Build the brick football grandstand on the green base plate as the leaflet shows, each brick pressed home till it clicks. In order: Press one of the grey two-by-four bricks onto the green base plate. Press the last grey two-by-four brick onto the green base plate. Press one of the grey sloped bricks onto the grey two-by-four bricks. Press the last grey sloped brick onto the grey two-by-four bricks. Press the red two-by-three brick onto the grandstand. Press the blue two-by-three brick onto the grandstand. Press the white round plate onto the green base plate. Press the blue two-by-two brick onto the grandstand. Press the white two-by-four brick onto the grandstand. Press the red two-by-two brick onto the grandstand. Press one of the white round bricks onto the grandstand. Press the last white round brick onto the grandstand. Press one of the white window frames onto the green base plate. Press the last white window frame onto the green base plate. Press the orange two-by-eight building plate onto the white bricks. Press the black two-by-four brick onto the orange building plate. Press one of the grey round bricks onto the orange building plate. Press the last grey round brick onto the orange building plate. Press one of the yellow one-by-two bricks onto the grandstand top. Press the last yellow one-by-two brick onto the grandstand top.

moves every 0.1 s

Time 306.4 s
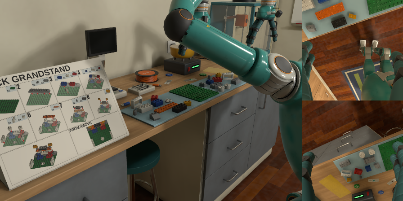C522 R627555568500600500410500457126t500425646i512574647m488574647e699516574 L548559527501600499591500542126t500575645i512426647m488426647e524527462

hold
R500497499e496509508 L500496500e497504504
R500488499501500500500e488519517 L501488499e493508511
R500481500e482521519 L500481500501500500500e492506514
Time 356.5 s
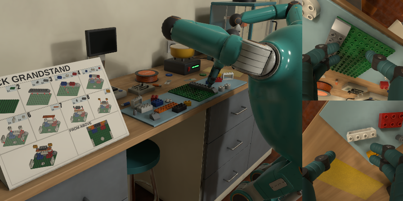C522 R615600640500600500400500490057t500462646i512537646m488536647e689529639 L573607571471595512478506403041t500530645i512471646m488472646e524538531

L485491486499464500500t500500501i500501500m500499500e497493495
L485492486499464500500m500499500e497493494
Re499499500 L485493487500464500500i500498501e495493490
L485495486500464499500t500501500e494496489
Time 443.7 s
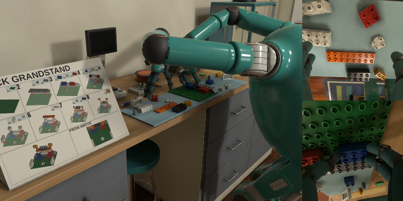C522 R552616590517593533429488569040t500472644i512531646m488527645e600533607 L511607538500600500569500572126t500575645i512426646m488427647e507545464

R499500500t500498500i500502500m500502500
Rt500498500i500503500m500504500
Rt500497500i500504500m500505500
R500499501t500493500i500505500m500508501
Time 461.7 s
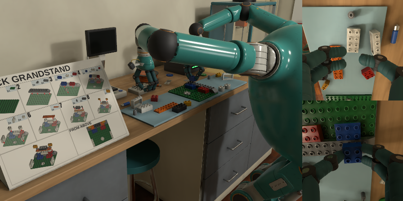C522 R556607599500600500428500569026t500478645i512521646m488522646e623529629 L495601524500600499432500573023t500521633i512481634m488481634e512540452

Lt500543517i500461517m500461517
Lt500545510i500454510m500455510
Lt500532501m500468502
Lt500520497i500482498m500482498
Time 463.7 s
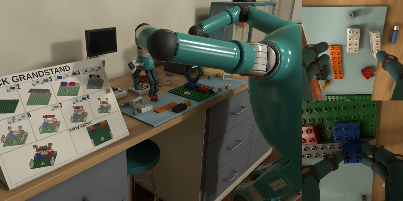C522 R556611599500600500428500570025t500478645i512521646m488521646e622531629 L495601524500600500432500573083t500551646i512451647m488451647e512540452

R500501502
R499501502
R499503501
R499506500
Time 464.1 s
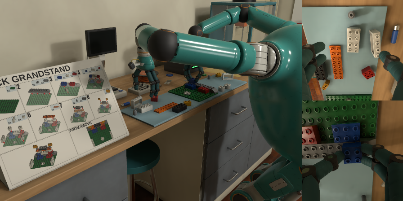C522 R556611599500600500428500570025t500478645i512521646m488521646e622532629 L496601524500600500432500573091t500555646i512447647m488446647e512540452

R500510500
R500512500
R500510500
hold
R500510501
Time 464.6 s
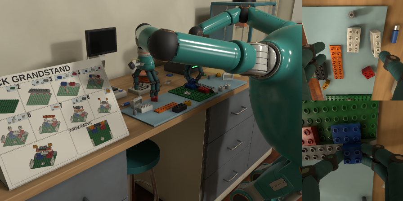C522 R556612599500600500428500570025t500478645i512520646m488521646e622532629 L496601524500600500432500573091t500555646i512447647m488446647e512540452

hold
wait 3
L498500502
hold
hold
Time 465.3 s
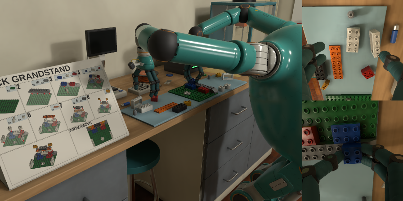C522 R556612599500600500429500570025t500478645i512520646m488521645e622532629 L495601524500600500432500573091t500555646i512447647m488446647e512540452

hold
R500505500t500513495i500490497m500490497 L499492500t500491500i500508500m500507500
R500500500t500499500i500499500m500499500 L499481500t500487500i500511500m500511500
R500500500t500499500i500501500m500501500 L499468500i500511500m500511500
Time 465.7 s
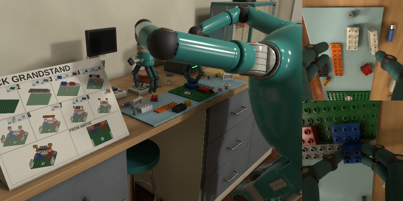C522 R556611599500600500428500570028t500476645i512521646m488521646e622532629 L495596524500600499432500573075t500546646i512454647m488453647e512539452

R500500500t500498500i500502500m500503500 L500461499i500511500m500511500
Rt500497500i500504500m500504500 L501468499t500497500i500512500m500512500
R501499500t500494500i500508500m500507500 L501485500t500497500i500512500m500512500
R505491502t500494500i500508500 L500515501t500494500i500510500m500511500
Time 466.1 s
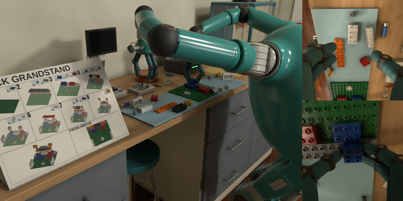C522 R557611599501600500428500570038t500472645i512527646m488527646e622532629 L495585524500600500432500573057t500541646i512467647m488466647e512537452

R512481504i500505500 L500540501501500499500t500489500i500506500m500505500
R528476508e529482510 L500549500t500499499i500501499
R545478513500499500500t500502501i500497501m500498501e544481515 L500545500t500492498i500508498m500507498e499507498
R555484517t500505500i500496500m500497500e554486518 L501533500t500496500i500501500m500502500
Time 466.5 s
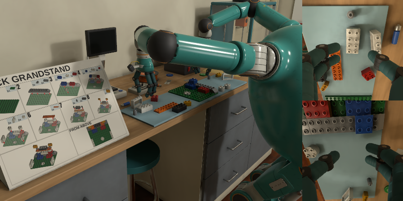C522 R571602604500600500428500569042t500470645i512529647m488529646e634526634 L495605524501600500432500573043t500533645i512474646m488473646e512541451

R560491518t500502500i500498500m500498500e559492517 L501521501m500501500
R561497518500499499500t500506499i500495499m500495499 L500511500t500498500i500501500m500501500
R561502517t500499500i500500501m500500501 Lt500498500i500499500m500499500
R558508517499499499500i500501500
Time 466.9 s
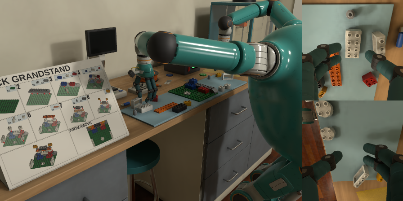C522 R597601612500600500427499568035t500473645i512526647m488526646e661524640 L495609524501600501432500573039t500529645i512473646m488473646e512541452

R553513515i500502500 L500500500m500499500
R537516511500499499500m500501500
R521515506
R508510502
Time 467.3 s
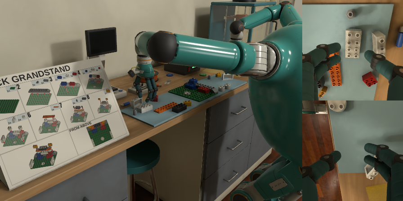C522 R611607616500600500426500568038t500472645i512527646m488527647e679529641 L495609524501600501432500573039t500529645i512473646m488472646e512541451

hold
hold
R500500500
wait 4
L501500500
hold
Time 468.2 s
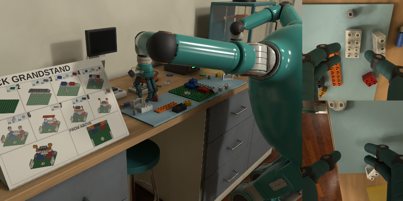C522 R611607616500600500426500568039t500472645i512527646m488527647e679529641 L496609524501600501432500573039t500529645i512473646m488472646e512541452

hold
hold
L500507499
L499514499499500501500
L499520500
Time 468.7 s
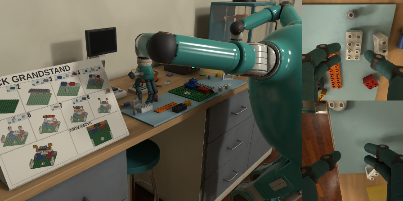C522 R611607616500600500426500568039t500472645i512527646m488527647e679529641 L495611524500600500432500573039t500529645i512473646m488472646e511542452

L500521501t500496500i500504500m500504500
L500516500t500495500m500505500
L500510500t500495500i500504500
L500505500t500495500i500504500m500505500
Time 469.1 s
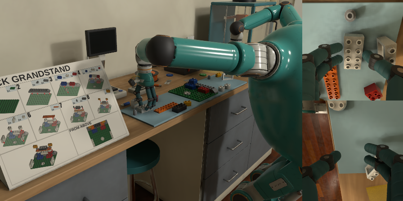C522 R611607616500600500426500568039t500472645i512527646m488527647e679529641 L495618524500600500432500573031t500524645i512476646m488476646e511544453

Lt500495500i500504500m500505500
Lt500501500i500501500m500499500
Lt500494498i500504499m500504499
Lt500488495i500508497m500509497
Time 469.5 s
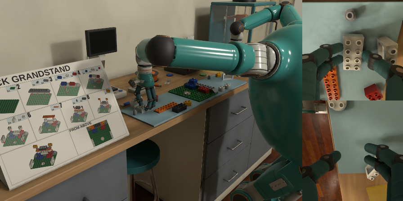C522 R611607616500600500426500568039t500472645i512527646m488527647e679529641 L495619524500600500432500573028t500523645i512478646m488478647e511545453

Lt500483494i500512496m500513496
hold
hold
L506493505500503500500
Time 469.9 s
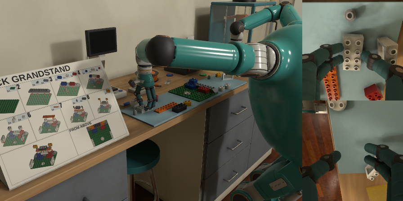C522 R611607616500600500426500568039t500472645i512527646m488527647e679529641 L496619524500600500432500573026t500522645i512478646m488478646e511545453

L513485512500507500500
L523481522500514500500
L532482531500521500500
L540483538500525500500
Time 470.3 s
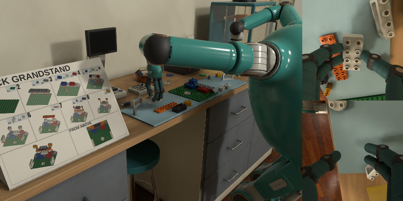C522 R611607616500600500426500568039t500472645i512527646m488527647e679529641 L507611535500600500452500588026t500522645i512478646m488478646e509545459

L543485541500527500500e492502541
L544487541500527500500e493500547
L545488542500527500500e496501551
L545490542500528500500e499502553
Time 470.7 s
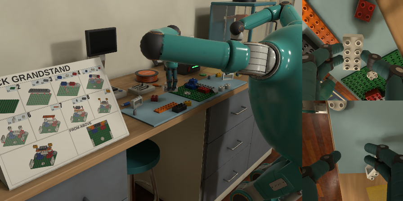C522 R611607616500600500426500568039t500472645i512527646m488527647e679529641 L526605553500600500491500600026t500521645i512478646m488478646e505545479

L545491542500528500500e503503555
L545492542500528500500e508502557
L545493543500528500500e513501558
L545496543500528500500e518499557
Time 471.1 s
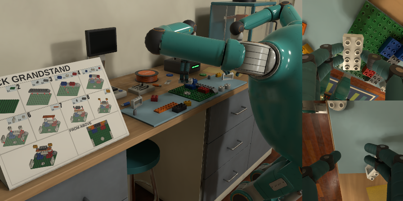C522 R611607616501600500426500568039t500472645i512527646m488527647e679529641 L545602572500600500533500595026t500521645i512478646m488478646e509546504

L545497542500527500500
L542500539501525500500
L537503535501523499500
L526507525500517499500
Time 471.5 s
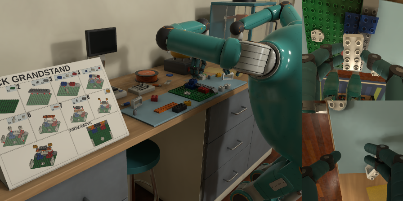C522 R611607616501600500426500568039t500472645i512527646m488527647e679529641 L562603588501600500564500577026t500521645i512478646m488478646e518547526

L516510515500510500500
L507507507501505500500
hold
hold
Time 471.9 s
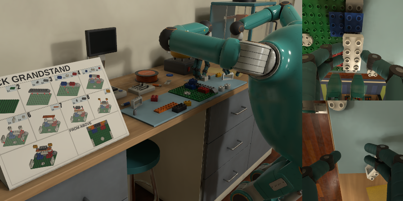C522 R611607616500600500426500568039t500472645i512527646m488527647e679529641 L565605591501600500569500572026t500521645i512478646m488478646e522549530

hold
hold
L501504499t500478491i500517494m500518493
L501509499t500475489i500520493m500521492
L501513499499500501500t500474489i500521493
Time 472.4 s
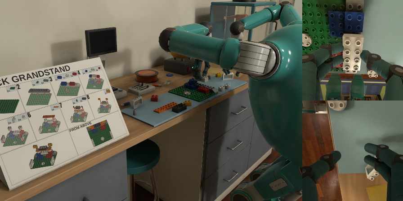C522 R611607616500600500426500568039t500472645i512527646m488527647e679529641 L565607591501600500569499572026t500521645i512478646m488478646e521550530

L500514500m500521492
L499511501
L499508501
hold
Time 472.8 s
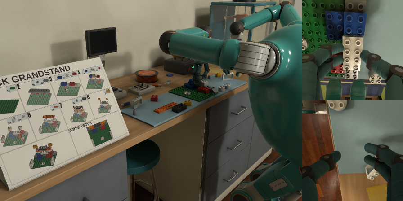C522 R611607616500600500426500568039t500472645i512527646m488527647e679529641 L565612591500600499569501572025t500521645i512478646m488478646e522552531

L501501500
L501501501
L501502502
L499502502
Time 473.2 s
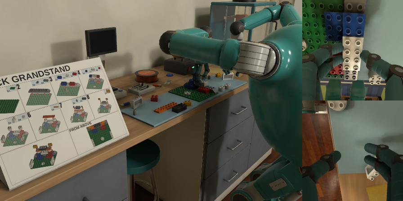C522 R611607616500600500426500568039t500472645i512527646m488527647e679529641 L565612591500600499569501572025t500521645i512478646m488478646e522552531

L498501501
L497501499
L498501498
L500502498
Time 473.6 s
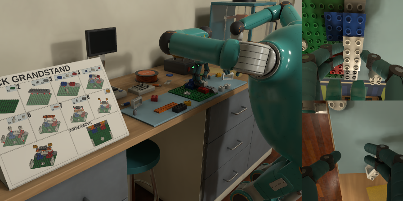C522 R611607616500600500426500568039t500472645i512527646m488527647e679529641 L565612591500600500569500572025t500521645i512478646m488478646e522552531

L501502499
L501505500
L500508500
L499513500
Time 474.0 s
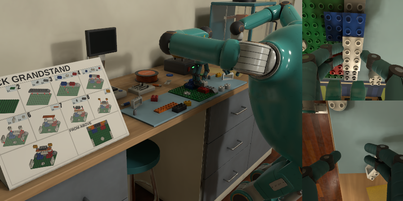C522 R611607616500600500426500568039t500472645i512527646m488527647e679529641 L565612591499600500569500572025t500521645i512478646m488478646e522552531

L499518500
L500517500
hold
hold
L499507499t500487495i500511497m500511497
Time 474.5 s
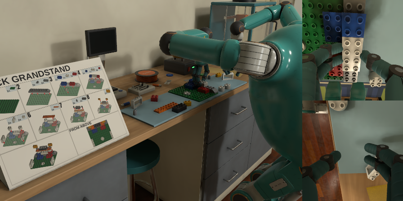C522 R611607616500600500426500568039t500472645i512527646m488527647e679529641 L565613591499600500569500572025t500520644i512478646m488478645e522553531

L499501499t500501500i500501500m500501500
L500500499t500501500i500499500m500499500
Lt500502500i500497500m500497500
Lt500503500i500496500m500496500
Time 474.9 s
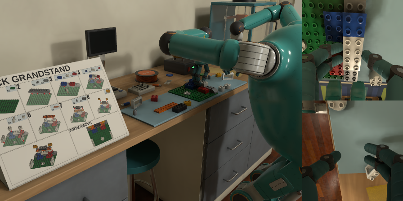C522 R611607616500600500426500568039t500472645i512527646m488527647e679529641 L565613591500600500569501572030t500523645i512476646m488476646e522553531

L500501500t500507500i500493500m500493500
Lt500508500i500495500m500495500
Lt500506500
L500498500m500499501
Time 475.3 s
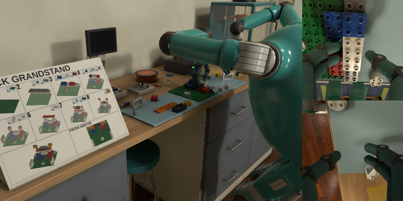C522 R611607616500600500426500568039t500472645i512527646m488527647e679529641 L565613591500600499569501572043t500531645i512471646m488471646e522553531

L500490500t500501501
L498481499500499500500
L487476492500496500500i500499500
L474476484500492500500
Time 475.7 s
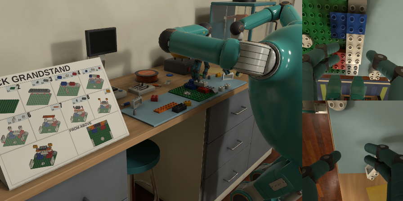C522 R611607616500600500426500568039t500472645i512527646m488527647e679529641 L563606590500600499567501574045t500532646i512470646m488470647e520549529

L463484476500489500500t500496499i500502500m500503499
L456493472500486499500t500498500i500501501m500501500
L452500470500485499500t500496499i500502500m500503499e478497455
Re500497499 L452503470500485500500t500500501m500500501
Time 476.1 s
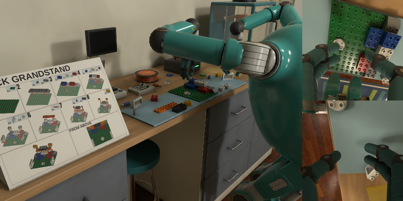C522 R611607616500600500426500568039t500472645i512527646m488527647e679529641 L545602578500600500552500586041t500529645i512471647m488472646e511547512

L453506470500485500500t500501500
L453507470500485500500t500501500m500499500
L453509471500486500500
L453509472500486500500
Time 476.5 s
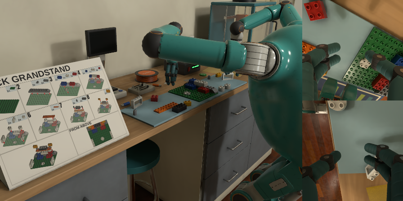C522 R611607616500600500426500568039t500472645i512527646m488527647e679529641 L525605565501600500532499595041t500530645i512472646m488471647e506548493

L456509473500486500500
L462509476499488500500
L472507482499491500500
L482505489500494500500
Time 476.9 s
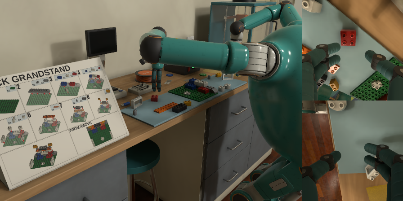C522 R611607616500600500426500568039t500472645i512527646m488527647e679529641 L509608555501600500514500599041t500530645i512472646m488471646e505549480

L491503495
L497501498
hold
L500500500
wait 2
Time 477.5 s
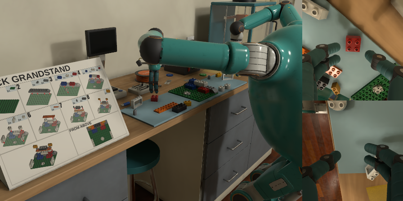C522 R611607616500600500426500568039t500472645i512527646m488527647e679529641 L506609553501600500512500599041t500530645i512472646m488471646e505549479

L500506501500500501500e500499501
L500513502e500501503
L501517502
L500519501t500496500i500504500m500504500
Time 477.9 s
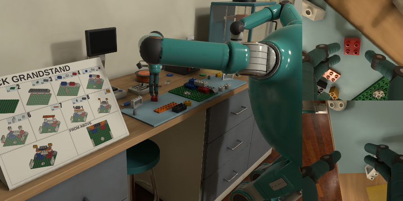C522 R611607616500600500426500568039t500472645i512527646m488527647e679528641 L506613554500600500512500599041t500530645i512472646m488471646e505549479

L500517500t500495500
L500510500i500504500m500504500
L500505500t500495500i500504500m500504500
L500502500t500495500i500504500m500504500
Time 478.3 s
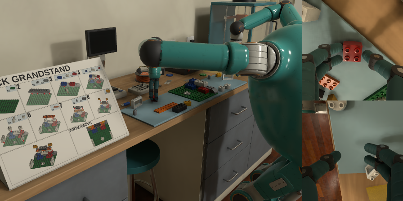C522 R611607616500600500426500568039t500472645i512527646m488527647e678528641 L506619554500600500512500599032t500524645i512476646m488476646e505552480

Li500504500m500504500
Lt500498500i500501500m500501500
Lt500492497i500506498m500506498
Lt500486495i500510497m500510497
Lt500484494i500512496m500512496
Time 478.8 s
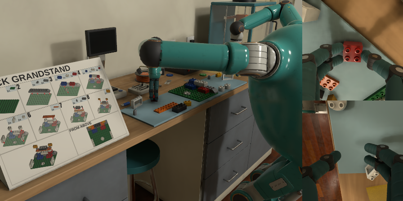C522 R611607616500600500426500568039t500472645i512527646m488527647e678528641 L506619554500600500512500599027t500522645i512478646m488477646e505552480

Lt500484494i500512496m500512496
L501499500500501500500i500513496m500513496
L507495503500502500500
L515489506500504500500
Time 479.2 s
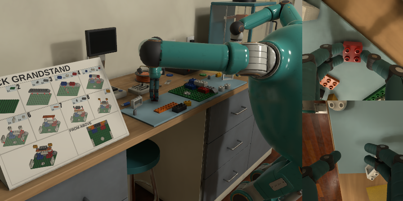C522 R611607616500600500426500568039t500472645i512527646m488527647e678528641 L507618554500600500513500599026t500521645i512478646m488478646e505552480

L527486511500507500500
L537485514500510500500
L545484518500512500500
L548485519499513500500
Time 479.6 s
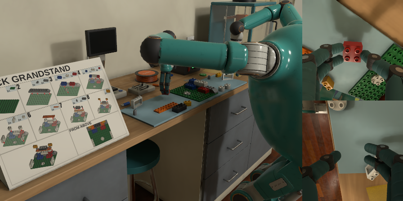C522 R611607616500600500426500568039t500472645i512527646m488527647e678528641 L522612560500600500527500596026t500521645i512478646m488478646e505550488

L550486520499514500500e506492536
L551487520500514500500e508492537
L551488520500513500500
L551489520500513500500
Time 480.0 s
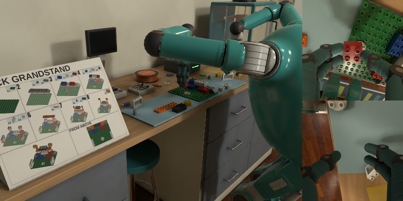C522 R611607616501600500426500568039t500472645i512527646m488527647e678528641 L544606569499600500546500589026t500521645i512478646m488478646e508548504

L551491520500514500500
L551493520500514499500
L547497519500513499500
L542501517500511500500
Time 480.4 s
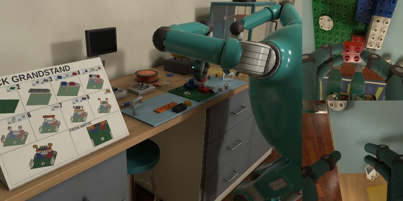C522 R611607616501600500426500568039t500472645i512527646m488527647e678528641 L565603578500600500563500578026t500521645i512478646m488478646e516547522

L530506512500508500500
L517508507500505500500
L507506502
hold
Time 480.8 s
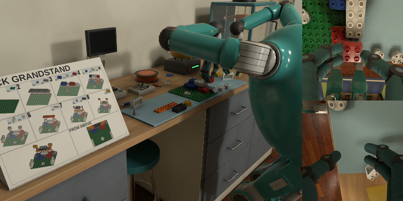C522 R611607616500600500426500568039t500472645i512527646m488527647e678528641 L574605582499600499569501572026t500521645i512478646m488478646e521548530

L500501500501500499500
hold
L500500500500500500500
hold
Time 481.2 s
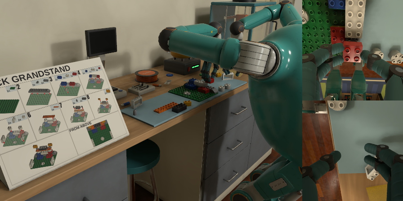C522 R611607616500600500426500568039t500472645i512527646m488527647e678528641 L574605582500600500569500572026t500521645i512478646m488478646e521549530

hold
L499502501500499500500t500478491i500518494m500518494
L499505502500498500500t500475489i500520493m500520493
L500510501
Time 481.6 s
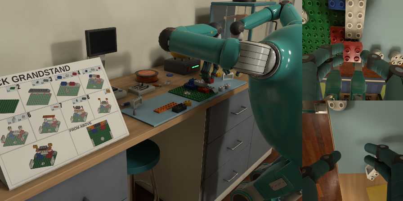C522 R611607616500600500426500568039t500472645i512527646m488527647e678528641 L574606582500600500568500573026t500521645i512478646m488478646e521549530

L500513501i500520493
L499512501
L499507501
L500503500
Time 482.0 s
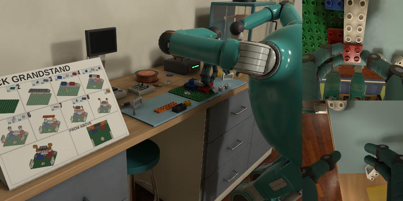C522 R611607616500600500426500568039t500472645i512527646m488527647e678528641 L574611582500600500568500573026t500521645i512478646m488478646e521552530

hold
L501501501
L500501502
L498501502
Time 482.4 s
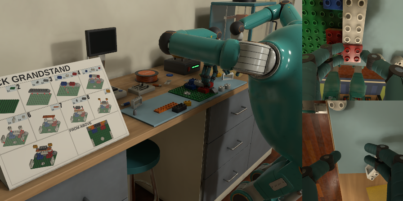C522 R611607616500600500426500568039t500472645i512527646m488527647e678528641 L574611583500600500568500573026t500521645i512478646m488478646e521552530

L497501500
hold
L498501498
L500501498
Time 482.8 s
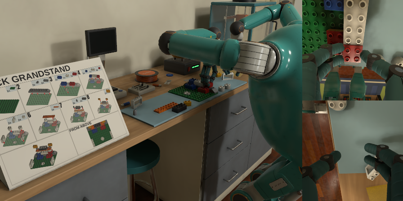C522 R611607616500600500426500568039t500472645i512527646m488527647e678528641 L574611583500600500568500573026t500521645i512479646m488478646e521552530

L502501499
L502503500
L501506500
L500509500
